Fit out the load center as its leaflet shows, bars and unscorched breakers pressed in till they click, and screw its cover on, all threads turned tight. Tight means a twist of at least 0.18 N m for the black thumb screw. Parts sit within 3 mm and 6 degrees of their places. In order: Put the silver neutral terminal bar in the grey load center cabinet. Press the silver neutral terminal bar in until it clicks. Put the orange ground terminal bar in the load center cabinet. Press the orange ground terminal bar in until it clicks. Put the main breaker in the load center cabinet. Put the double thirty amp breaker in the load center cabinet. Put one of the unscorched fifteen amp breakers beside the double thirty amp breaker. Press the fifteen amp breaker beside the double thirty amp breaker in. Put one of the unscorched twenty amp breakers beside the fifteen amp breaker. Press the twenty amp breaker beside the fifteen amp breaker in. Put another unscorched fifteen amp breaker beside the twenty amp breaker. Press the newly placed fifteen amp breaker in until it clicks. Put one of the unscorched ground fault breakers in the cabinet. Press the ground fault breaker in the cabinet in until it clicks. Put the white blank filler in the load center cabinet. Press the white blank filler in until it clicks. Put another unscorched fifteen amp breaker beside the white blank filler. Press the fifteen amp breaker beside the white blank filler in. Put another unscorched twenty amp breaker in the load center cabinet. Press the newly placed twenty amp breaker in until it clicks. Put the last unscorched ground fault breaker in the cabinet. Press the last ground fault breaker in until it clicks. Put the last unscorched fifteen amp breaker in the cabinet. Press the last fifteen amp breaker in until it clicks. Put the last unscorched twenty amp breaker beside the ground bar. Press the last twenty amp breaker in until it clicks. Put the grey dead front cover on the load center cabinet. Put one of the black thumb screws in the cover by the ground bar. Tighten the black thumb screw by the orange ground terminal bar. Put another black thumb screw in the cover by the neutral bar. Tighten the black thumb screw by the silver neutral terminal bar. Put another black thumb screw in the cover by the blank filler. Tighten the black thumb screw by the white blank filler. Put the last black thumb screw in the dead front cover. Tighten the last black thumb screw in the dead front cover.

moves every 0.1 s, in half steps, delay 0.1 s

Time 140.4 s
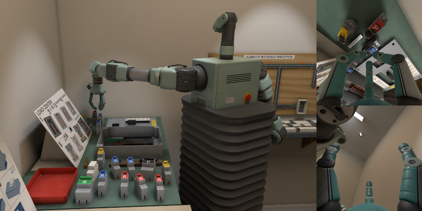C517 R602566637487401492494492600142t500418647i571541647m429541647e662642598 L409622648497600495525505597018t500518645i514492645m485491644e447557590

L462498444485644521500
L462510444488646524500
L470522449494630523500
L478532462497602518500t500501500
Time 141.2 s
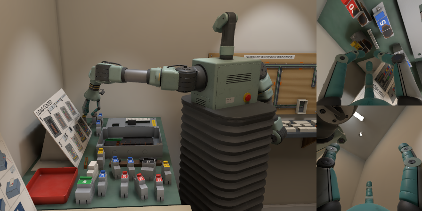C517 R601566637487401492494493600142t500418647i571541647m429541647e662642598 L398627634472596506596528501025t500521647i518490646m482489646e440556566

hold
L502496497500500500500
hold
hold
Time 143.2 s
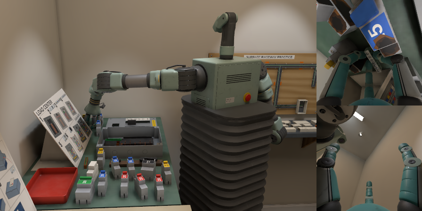C517 R602566637487401492494493600142t500418647i571541647m429541647e661642598 L398647634473596507596527500016t500518646i513492647m487492647e441567569

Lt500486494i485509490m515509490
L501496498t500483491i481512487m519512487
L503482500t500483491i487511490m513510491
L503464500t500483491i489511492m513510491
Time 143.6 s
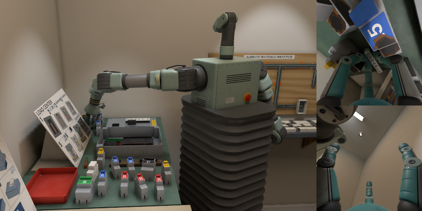C517 R602566637487401492494493600142t500418647i571541647m429541647e661642598 L398647634473596506596527500006t500516646i506493643m494494643e441567569

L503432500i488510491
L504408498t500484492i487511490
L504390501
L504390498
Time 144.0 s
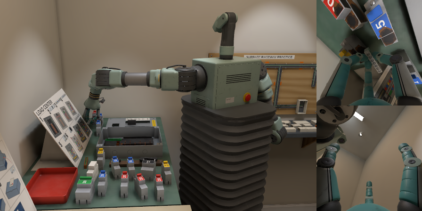C517 R602566637487401492494493600142t500418647i571541647m429541647e662642598 L398636634472596507596528500006t500516646i506493643m494493643e440562567

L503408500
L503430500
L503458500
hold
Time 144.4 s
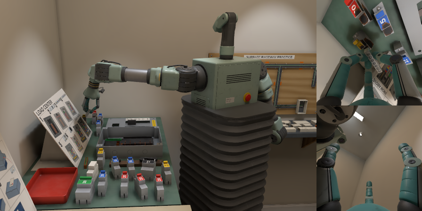C517 R602566637487401492494493600142t500418647i571541647m429541647e662642598 L398622634473596507596527500006t500516646i506494643m494493643e440554565

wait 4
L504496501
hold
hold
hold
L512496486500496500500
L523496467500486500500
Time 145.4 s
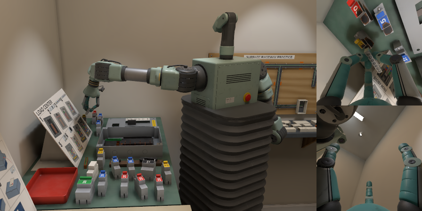C517 R602566637487401492494493600142t500418647i571541647m429541647e662642598 L398621634473596507596527500006t500516646i506494643m494493643e440553565

L538496443501456498500
L549496427501422496500
L551496424503392492500
L551496428504374491500
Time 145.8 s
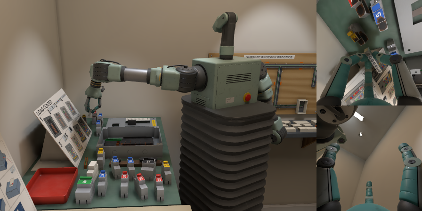C517 R602566637487401492494492600142t500418647i571541647m429541647e662642598 L403621626473596501594526521006t500516646i506494643m494493643e439553559

L546496432506366492500
L543496435507362493500
L542498434509362494500
L544496433508362496500
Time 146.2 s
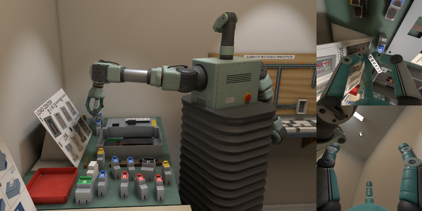C517 R602566637487401492494493600142t500418647i571541647m429541647e661642598 L411621614482598487555520581006t500516646i506494643m494493643e438553554

L543496432510362497500
L544496433510362500500
L543498432509362501500
L543498432509362504500
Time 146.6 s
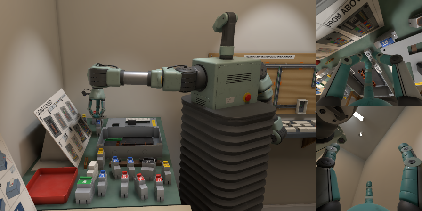C517 R602566637487401492494492600142t500418647i571541647m429541647e662642598 L419621601498599485470514594006t500516646i506494643m494493643e439557541

L544496431508362506500
L546496432508362506500
L546496432505362506500
L544496433504362508500
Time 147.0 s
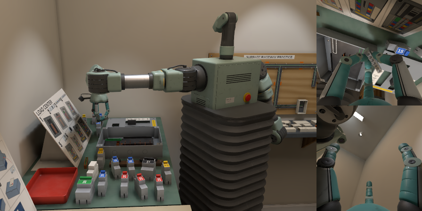C517 R602566637487401492494492600142t500418647i571541647m429541647e661642598 L426621590504600492411508544006t500516646i506494643m494493643e442559525

L544496433501360508500
L544496433500360510500
L546498432499360509500
L547498433497362508500
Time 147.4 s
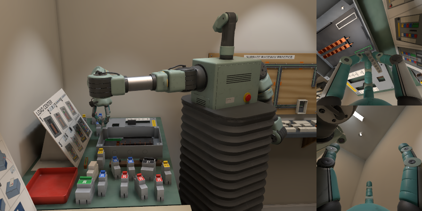C517 R602566637487401492494492600142t500418647i571541647m429541647e661642598 L432621580504600496403503475006t500516646i506494643m494493643e446559514

L547498433495362507500
Re500500503 L546502432494362505500e535500439
L551514424492368504500e542502434
L554532420492380501500e546506432
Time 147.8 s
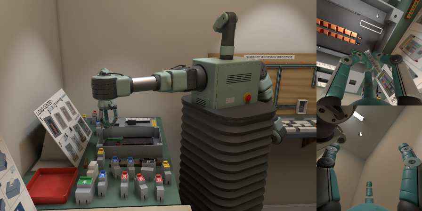C517 R602566637487401492494492600142t500418647i571541647m429541647e661642599 L440621569502600496451498413006t500516646i506494643m494493643e452558502

Re499502502 L543564435494414501500e535508451
L528590461497450500500
L513590485
L506572495
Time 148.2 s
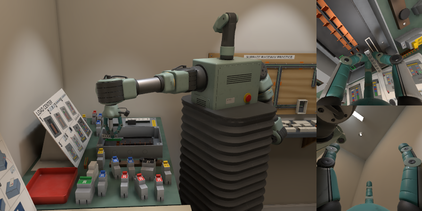C517 R602566637487401492494492600142t500418647i571541647m429541647e662643599 L447631558504600494505494400006t500516646i506494643m494493643e458559494

L503540500
hold
L504502498
hold
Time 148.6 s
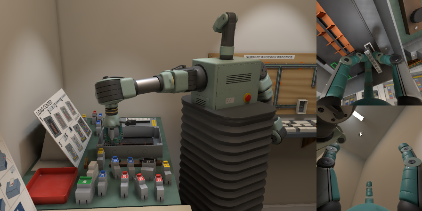C517 R601566637487401492494493600142t500418647i571541647m429541647e661643599 L447640558504600494508494400006t500516646i506494643m494493643e457560495

hold
hold
L502498497500500497500
L505500493501500496500
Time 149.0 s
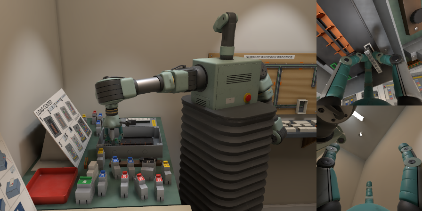C517 R602566637487401492494493600142t500418647i571541647m429541647e662643599 L447641557504600494508494400006t500516646i506494643m494493643e457560495

L505506493
L505510496
L504512498
L503512500
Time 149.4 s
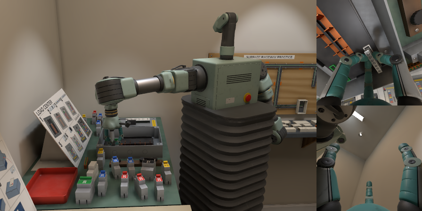C517 R602566637487401492494492600142t500418647i571541647m429541647e662643599 L448642556506600495508494400006t500516646i506494643m494493643e457560495

L503508500
hold
hold
hold
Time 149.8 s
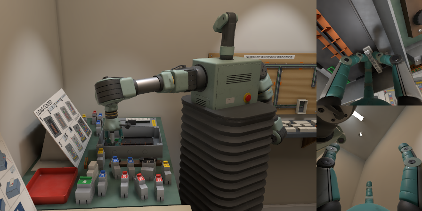C517 R602566637487401492494493600142t500418647i571541647m429541647e662643599 L448644556506600495508494400006t500516646i506494643m494493643e457560495

Lt500488494i490508493m509508493
Lt500496498i496503498m503503498
Lt500501500i501500500m499500500
Lt500502500i502499500m498499500
Lt500503500i503498500m498498500
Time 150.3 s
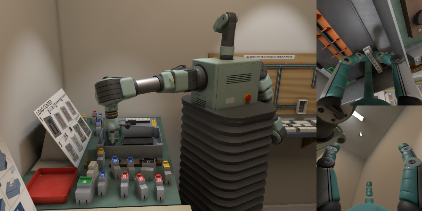C517 R602566637487401492494493600142t500418647i571541647m429541647e662643599 L448644556506600495508494400010t500519646i507493644m493493643e457560495

Lt500503500i504498500m497498500
Lt500505500i509496502m491496502
Lt500503500i510497502m490497502
Li508498502m491498502
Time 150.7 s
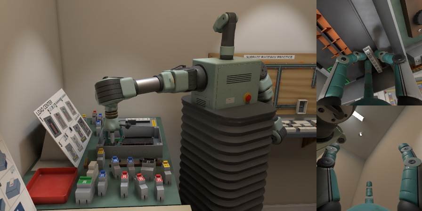C517 R602566637487401492494493600142t500418647i571541647m429541647e662643599 L448644556506600495508494400021t500523646i513490645m487490644e457560495

Li505499501
L503494500i503499501m497499501
L502478501
L499460504
